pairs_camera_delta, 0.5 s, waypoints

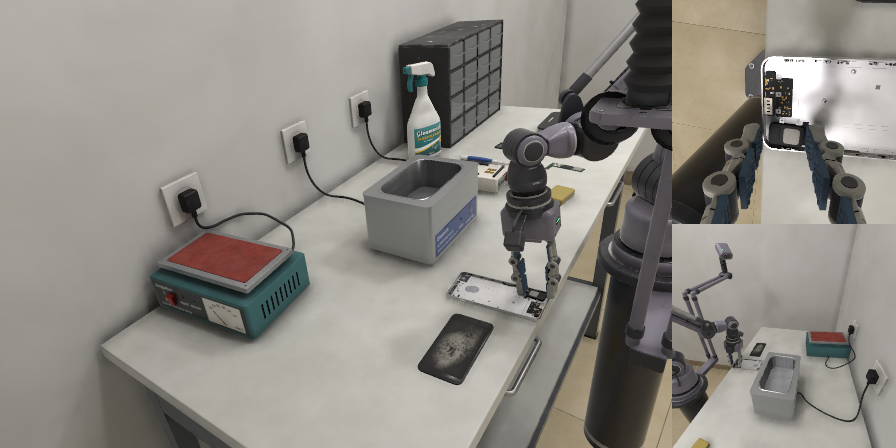R 331 99 792, 24 89 40, -79 -6 61, 34. Camera 536, -13 -87 -48

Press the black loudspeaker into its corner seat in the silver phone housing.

position x=-1 y=+0 z=+0 rotation rx=+4.4 ry=-3.5 rz=+5.1 grip=-34
